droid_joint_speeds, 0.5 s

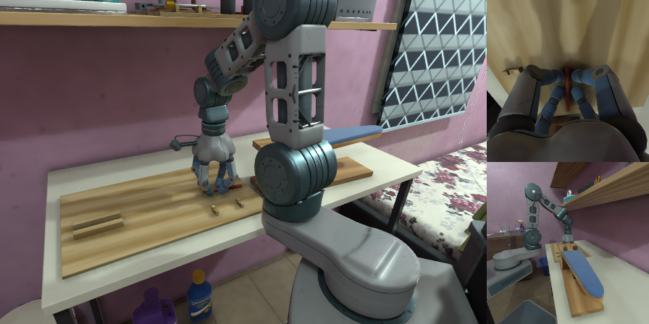R joints 27 8 1 133 0 45 63, 430 -229 26, 0 0 -100, -14 -99 0, 25, tips 0 -22 158, 22 0 158, 0 22 157, -22 0 157. Torso joints 490. Base. Camera 173 399 447, 24 -86 -45, -96 -29 3

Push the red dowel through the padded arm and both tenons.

[0.00, 0.00, 0.00, 0.00, 0.00, 0.00, 0.00, 1.00, 0.000, 0.038, -0.030, -0.061, 0.000, -0.048, 0.000, -0.061, -0.048, 0.063, 0.000, -0.050, 0.000, 0.000, 0.000, 0.000]
